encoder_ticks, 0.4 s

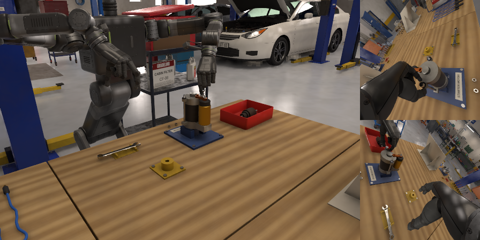R joints 126 73 -114 126 -91 58 -156, 403 -246 1082, 0 0 -100, 86 50 0, 92, tips 15 -7 124, 24 100 125, 6 100 125, -10 40 66, -22 39 59. L joints 100 45 -104 105 95 -43 -1, 470 97 995, 0 -1 -100, -51 86 -1, 11, tips 15 -29 125, 15 -66 125, 7 -43 73, -10 -40 65, -21 -39 59. Torso joints 324. Base. Camera 1147 -740 1312, -64 66 -39, 72 69 -2
3484,2882,749,3479,1011,2705,278,92,15,-7,124,24,100,125,6,100,125,-10,40,66,-22,39,59,3186,2564,862,3248,3124,1556,2040,11,15,-29,125,15,-66,125,7,-43,73,-10,-40,65,-21,-39,59,324,0,0,2048

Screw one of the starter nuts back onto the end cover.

3488,2883,752,3479,1016,2709,277,92,15,-7,124,24,100,125,6,100,125,-10,40,65,-21,39,60,3210,2538,848,3368,2748,1413,2726,10,15,-28,125,15,-64,125,7,-43,74,-10,-40,65,-21,-39,59,321,0,0,2048
